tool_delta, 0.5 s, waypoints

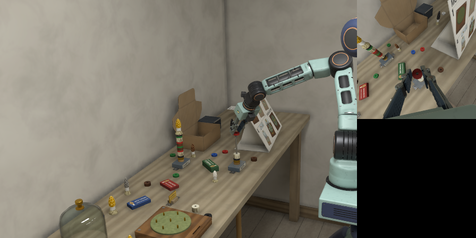R 231 686 1862, -26 80 54, 90 0 44, 30. Base. Camera 891, -2 31 95, 100 7 0

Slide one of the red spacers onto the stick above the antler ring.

R465500547500500500489
